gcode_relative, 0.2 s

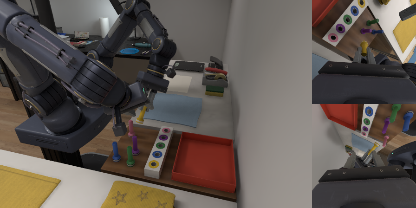R 444 -246 207, 17 71 -69, -88 -20 -43, 50. L 413 -131 141, -21 -46 -86, -71 -53 46, 15. Base. Camera 623 -733 529, -23 83 -51, 97 26 -1

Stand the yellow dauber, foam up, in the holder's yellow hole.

T1 G91 G1 X-1.7 Y8.8 Z2.3 A6.1 B-0.5 C-2.2 S49.4
T2 G91 G1 X2.8 Y-0.6 Z13.7 A-7.8 B3.6 C-0.2 S0.0
